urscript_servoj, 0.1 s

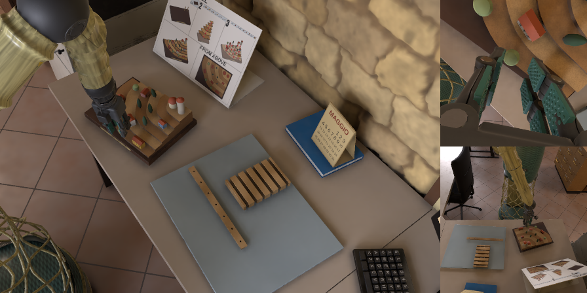R joints 125 -1 31 116 -77 -23 53, 610 53 91, 11 8 -99, 64 -77 1, 33. Torso joints 649. Base. Camera 427 -886 1217, 30 51 -81, 86 -51 0
servoj([2.1826, -0.0228, 0.5411, 2.0218, -1.3423, -0.3932, 0.9236])
rq_move(180)
set_torso([0.649])
set_base([0.000, 0.000, 0.0000])

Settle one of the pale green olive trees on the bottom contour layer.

servoj([2.2288, -0.1278, 0.4973, 2.0480, -1.4929, -0.3462, 1.1361])
set_base([0.000, 0.000, -0.0001])
